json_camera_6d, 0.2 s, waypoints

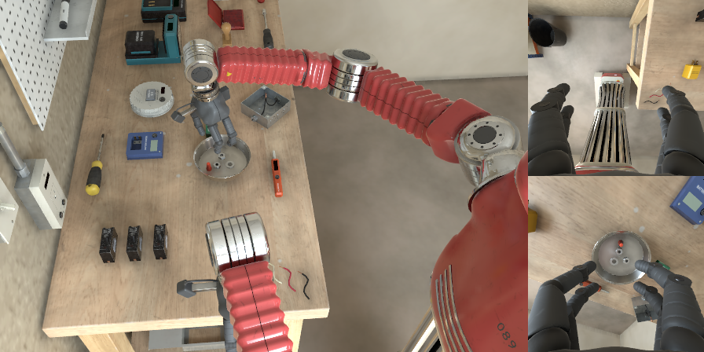R -118 -97 1242, 6 58 82, -58 -65 50, 54, tips 19 -35 147, 18 35 147, -18 35 147, -18 -35 147. L -36 234 842, -1 62 78, -8 -78 62, 126, tips 18 74 147, 18 -74 147, -18 -74 147, -18 74 147. Camera 1055, 1 -62 -78
{"right": {"position": [-0.118, -0.097, 1.242], "rotation": [-0.815, 0.499, -0.295, -0.576, -0.647, 0.499], "gripper": 0.054, "thumb": [0.019, -0.035, 0.147], "index": [0.018, 0.035, 0.147], "middle": [-0.018, 0.035, 0.147], "ring": [-0.018, -0.035, 0.147]}, "left": {"position": [-0.036, 0.234, 0.842], "rotation": [-0.997, 0.058, -0.054, -0.079, -0.782, 0.618], "gripper": 0.126, "thumb": [0.018, 0.074, 0.147], "index": [0.018, -0.074, 0.147], "middle": [-0.018, -0.074, 0.147], "ring": [-0.018, 0.074, 0.147]}}

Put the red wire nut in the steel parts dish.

{"right": {"position": [-0.110, -0.104, 1.223], "rotation": [-0.815, 0.494, -0.303, -0.576, -0.641, 0.507], "gripper": 0.059, "thumb": [0.019, -0.038, 0.147], "index": [0.018, 0.038, 0.147], "middle": [-0.018, 0.038, 0.147], "ring": [-0.018, -0.038, 0.147]}, "left": {"position": [-0.036, 0.233, 0.842], "rotation": [-0.997, 0.057, -0.055, -0.078, -0.782, 0.619], "gripper": 0.126, "thumb": [0.018, 0.074, 0.147], "index": [0.018, -0.074, 0.147], "middle": [-0.018, -0.074, 0.147], "ring": [-0.018, 0.074, 0.147]}}
